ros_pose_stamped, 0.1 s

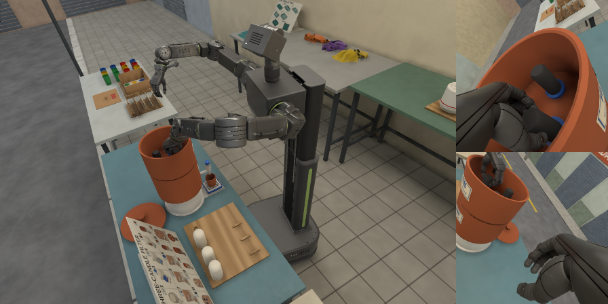R 520 -359 1185, 0 0 -100, 71 71 0, 22, tips 13 22 105, 20 57 105, 5 56 105, -8 34 56, -18 33 50. L 519 22 1086, -1 2 -100, -73 68 2, 29, tips 13 -20 104, 20 -62 105, 5 -61 105, -8 -34 54, -18 -33 49. Base. Camera 456 964 1858, -13 -74 -66, -96 27 -11
right_pose: {position: {x: 0.5201, y: -0.3591, z: 1.1852}, orientation: {x: -0.382, y: -0.924, z: 0.002, w: 0.002}}
right_gripper: {position: 0.0221}
right_thumb: {thumb_x: 0.0126, thumb_y: 0.0218, thumb_z: 0.1049}
right_index: {index_x: 0.0202, index_y: 0.0567, index_z: 0.1050}
right_middle: {middle_x: 0.0051, middle_y: 0.0563, middle_z: 0.1050}
right_ring: {ring_x: -0.0082, ring_y: 0.0341, ring_z: 0.0555}
right_little: {little_x: -0.0180, little_y: 0.0325, little_z: 0.0501}
left_pose: {position: {x: 0.5192, y: 0.0224, z: 1.0857}, orientation: {x: 0.398, y: -0.917, z: -0.009, w: 0.001}}
left_gripper: {position: 0.0292}
left_thumb: {thumb_x: 0.0134, thumb_y: -0.0197, thumb_z: 0.1039}
left_index: {index_x: 0.0199, index_y: -0.0617, index_z: 0.1051}
left_middle: {middle_x: 0.0048, middle_y: -0.0614, middle_z: 0.1048}
left_ring: {ring_x: -0.0081, ring_y: -0.0342, ring_z: 0.0537}
left_little: {little_x: -0.0176, little_y: -0.0332, little_z: 0.0486}
base: {forward: 0.0000, left: 0.0000, turn_left: 0.000}

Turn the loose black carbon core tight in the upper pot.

right_pose: {position: {x: 0.5198, y: -0.3600, z: 1.1851}, orientation: {x: -0.382, y: -0.924, z: 0.002, w: 0.002}}
right_gripper: {position: 0.0224}
right_thumb: {thumb_x: 0.0126, thumb_y: 0.0211, thumb_z: 0.1042}
right_index: {index_x: 0.0202, index_y: 0.0565, index_z: 0.1050}
right_ring: {ring_x: -0.0083, ring_y: 0.0338, ring_z: 0.0552}
right_little: {little_x: -0.0177, little_y: 0.0326, little_z: 0.0494}
left_pose: {position: {x: 0.5204, y: 0.0222, z: 1.0870}, orientation: {x: 0.139, y: -0.990, z: -0.001, w: 0.000}}
left_gripper: {position: 0.0142}
left_thumb: {thumb_x: 0.0144, thumb_y: -0.0377, thumb_z: 0.0989}
left_index: {index_x: 0.0189, index_y: -0.0487, index_z: 0.1021}
left_middle: {middle_x: 0.0048, middle_y: -0.0504, middle_z: 0.1008}
left_ring: {ring_x: -0.0081, ring_y: -0.0342, ring_z: 0.0517}
left_little: {little_x: -0.0176, little_y: -0.0332, little_z: 0.0466}
base: {forward: -0.0001, left: 0.0000, turn_left: 0.000}
